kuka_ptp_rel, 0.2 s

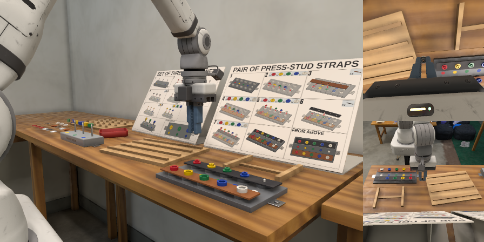R joints -16 27 100 0 53 13, 572 152 89, 0 0 -100, 6 -100 0, 10. Torso joints 400. Camera 65 -409 212, 63 77 -13, 77 -64 -2

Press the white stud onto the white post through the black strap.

PTP_REL {A1 4.77, A2 -2.26, A3 3.88, A4 -0.02, A5 -1.62, A6 -4.76}
GRIP(0.0)
